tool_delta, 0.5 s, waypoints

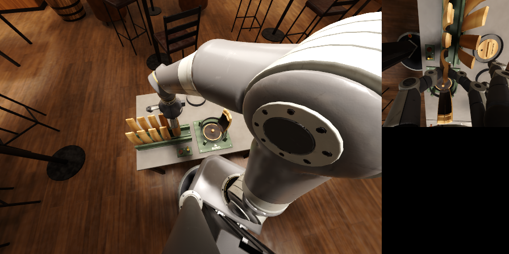R -90 599 318, -1 100 0, -20 0 98, 9, tips 0 -18 175, 30 104 172, 0 14 177, -30 104 172. Base. Camera 918, 0 91 42, 100 0 0

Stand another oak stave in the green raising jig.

R388479471500499459491t500513494i500491504m500479490r500495503 B500500500
